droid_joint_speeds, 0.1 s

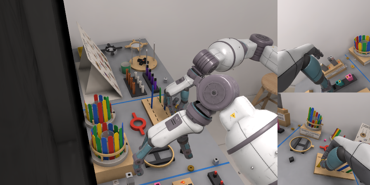R joints -1 87 50 122 74 -67 48, 648 -473 102, 8 16 -98, 98 -21 4, 0, tips 21 46 153, 25 66 155, 9 54 93. L joints 139 16 -67 78 63 -100 55, 858 -54 331, 0 0 -100, -100 0 0, 119, tips 22 14 152, 30 -130 154, 6 -130 154. Torso joints 273. Base. Camera 1068 451 975, -21 -77 -61, -96 27 -1

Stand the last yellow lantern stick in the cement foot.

[0.10, 0.05, 0.06, -0.04, 0.12, -0.12, -0.04, 1.00, 0.005, 0.014, -0.012, 0.008, -0.034, -0.015, 0.000, 0.001, -0.026, 0.00, 0.00, 0.00, 0.00, 0.00, 0.00, 0.00, 0.00, 0.000, 0.000, 0.000, 0.000, 0.000, 0.000, 0.000, 0.000, 0.000, 0.000, 0.000, 0.000, 0.00]
